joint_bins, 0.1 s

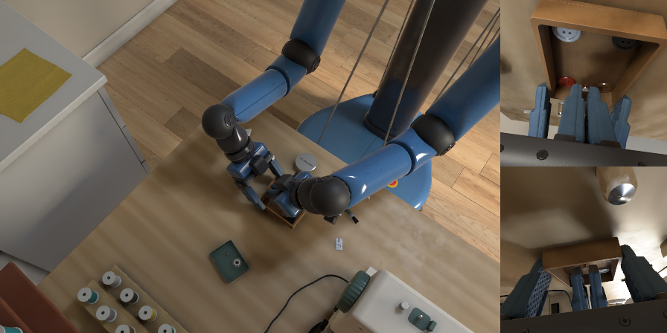R joints 0 24 87 42 -105 -77, 570 -71 24, 0 64 -77, -100 0 0, 80. L joints -16 29 82 34 -99 -67, 570 -59 32, -3 -57 -82, 100 -4 0, 7. Torso joints 525. Camera 878 144 916, -33 -30 -90, -63 78 -3

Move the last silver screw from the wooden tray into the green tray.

128 128 128 128 128 128 208 128 131 130 126 129 139 16 128
